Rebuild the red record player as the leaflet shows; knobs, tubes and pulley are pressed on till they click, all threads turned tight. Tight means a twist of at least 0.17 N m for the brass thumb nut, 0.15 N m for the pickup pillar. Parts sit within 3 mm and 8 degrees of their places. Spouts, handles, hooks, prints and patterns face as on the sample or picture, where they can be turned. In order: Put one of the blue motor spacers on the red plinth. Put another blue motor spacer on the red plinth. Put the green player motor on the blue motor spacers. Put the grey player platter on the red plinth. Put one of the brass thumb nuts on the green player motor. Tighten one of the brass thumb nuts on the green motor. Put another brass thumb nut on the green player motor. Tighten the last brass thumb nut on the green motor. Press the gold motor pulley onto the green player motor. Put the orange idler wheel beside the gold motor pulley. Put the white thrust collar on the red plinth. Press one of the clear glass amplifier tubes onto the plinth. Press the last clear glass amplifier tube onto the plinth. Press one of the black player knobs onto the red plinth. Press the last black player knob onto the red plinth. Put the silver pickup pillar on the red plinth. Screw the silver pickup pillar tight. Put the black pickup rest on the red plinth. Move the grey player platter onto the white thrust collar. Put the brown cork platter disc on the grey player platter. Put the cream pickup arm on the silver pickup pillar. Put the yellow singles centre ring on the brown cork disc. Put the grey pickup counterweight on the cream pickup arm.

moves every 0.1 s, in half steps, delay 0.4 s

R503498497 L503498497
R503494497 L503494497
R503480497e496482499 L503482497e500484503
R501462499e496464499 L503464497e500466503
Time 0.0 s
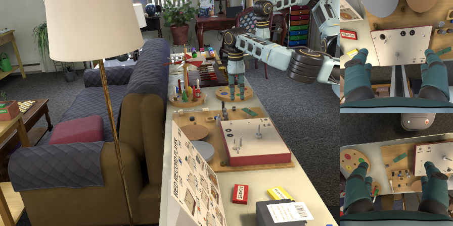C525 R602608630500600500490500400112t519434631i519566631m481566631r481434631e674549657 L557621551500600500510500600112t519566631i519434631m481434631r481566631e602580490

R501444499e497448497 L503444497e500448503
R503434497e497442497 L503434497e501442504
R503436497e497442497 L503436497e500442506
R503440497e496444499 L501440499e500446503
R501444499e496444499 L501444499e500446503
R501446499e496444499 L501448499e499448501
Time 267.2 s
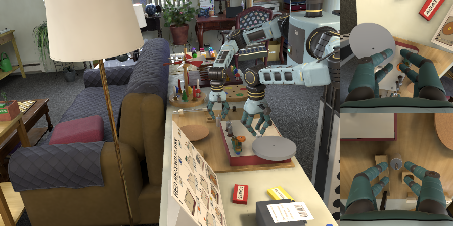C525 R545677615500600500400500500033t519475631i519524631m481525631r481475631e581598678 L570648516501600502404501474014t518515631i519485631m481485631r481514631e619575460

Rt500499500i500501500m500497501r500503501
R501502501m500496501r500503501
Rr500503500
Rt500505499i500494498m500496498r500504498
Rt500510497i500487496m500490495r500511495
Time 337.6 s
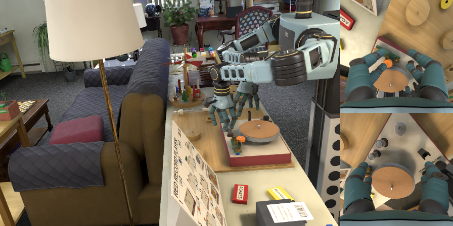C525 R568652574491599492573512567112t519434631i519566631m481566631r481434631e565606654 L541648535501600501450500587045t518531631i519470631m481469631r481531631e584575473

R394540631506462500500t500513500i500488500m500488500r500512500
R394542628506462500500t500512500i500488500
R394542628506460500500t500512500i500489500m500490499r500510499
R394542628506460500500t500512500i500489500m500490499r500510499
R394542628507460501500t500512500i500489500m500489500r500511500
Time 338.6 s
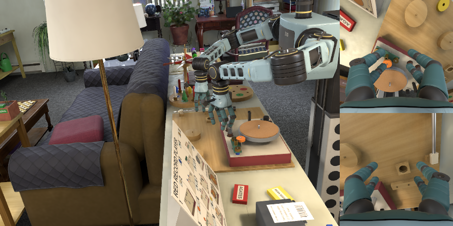C525 R524667626498600495527505596075t519456631i519547631m481548631r481452631e575598684 L540648535500600501450499587045t518531631i519470631m481469631r481531631e583575474

R465512542t500505500i500488500m500488500r500512500
Rt500504499i500495499m500495499r500505499
R497500506501498501500t500514496i500480494m500480494r500520494
Rt500504499i500493498m500494498r500506498
R503500500t500510497i500482495m500483495r500517495
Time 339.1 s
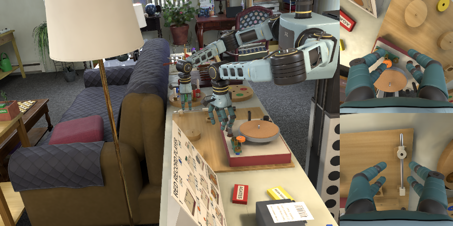C525 R505675648499600498504502600041t519474631i519532632m481531631r481469631e573599680 L540648535500600501450500587045t518531631i519470631m481469631r481531631e583575474

Rt500493502i500506502m500506502r500494502
Rm500507503r500493503
hold
R503500497 L503500497
Ri500502501
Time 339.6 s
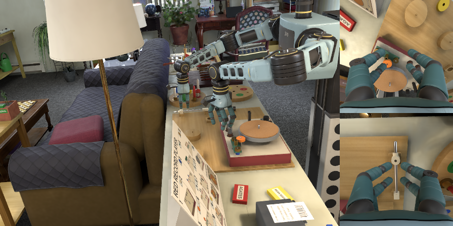C525 R503675651498600499501501600015t519484629i519515628m481515628r481485628e572599679 L540648535500600501450500587045t518531631i519470631m481469631r481531631e584575474

hold
R501498499
hold
hold
hold
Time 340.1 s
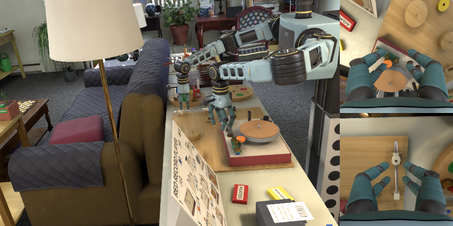C525 R503676650498600499501501600028t519478631i519522631m481521631r481478631e572599679 L540648534500600501450500587045t518531631i519470631m481469631r481531631e584575473

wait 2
R501512499500498500500
R500524500
R500530500501498499500
R500528500
R501522501
R503518500t500505500i500495500m500495500r500505500
R503512500
